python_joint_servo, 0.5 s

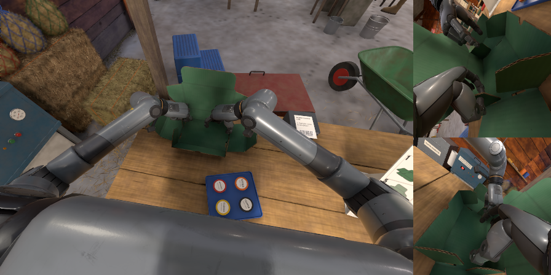R joints 30 37 -48 114 56 -58 -16, 489 21 99, 8 10 -99, 24 96 11, 46, tips 17 4 122, 28 90 125, 6 44 75, -13 40 67. L joints 10 47 -27 109 65 -48 -51, 548 181 44, 35 -2 -94, -26 96 -12, 0, tips 14 -36 107, 24 -49 108, 6 -46 62, -14 -43 57. Torso joints 716. Base. Head 9 59. Camera 114 9 635, 51 8 -86, 15 -99 0
right.servo_j([0.521, 0.646, -0.831, 1.993, 0.982, -1.020, -0.279])
right.gripper.move(0.046)
right.move_thumb(0.017, 0.004, 0.122)
right.move_index(0.028, 0.090, 0.125)
right.move_middle(0.006, 0.044, 0.075)
right.move_ring(-0.013, 0.040, 0.067)
left.servo_j([0.180, 0.828, -0.478, 1.905, 1.132, -0.839, -0.898])
left.gripper.move(0.000)
left.move_thumb(0.014, -0.036, 0.107)
left.move_index(0.024, -0.049, 0.108)
left.move_middle(0.006, -0.046, 0.062)
left.move_ring(-0.014, -0.043, 0.057)
torso.move(0.716)
base.move(0.000, 0.000, 0.000)
head.move(0.153, 1.030)

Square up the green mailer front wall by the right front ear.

right.servo_j([0.424, 0.728, -0.785, 2.106, 0.966, -0.975, -0.277])
right.gripper.move(0.027)
right.move_thumb(0.017, 0.021, 0.115)
right.move_index(0.026, 0.073, 0.117)
right.move_middle(0.006, 0.044, 0.072)
right.move_ring(-0.013, 0.040, 0.065)
left.servo_j([0.188, 0.819, -0.489, 1.874, 1.145, -0.839, -0.914])
left.move_thumb(0.021, -0.055, 0.097)
left.move_index(0.023, -0.032, 0.095)
left.move_middle(0.006, -0.045, 0.063)
left.move_ring(-0.013, -0.042, 0.057)
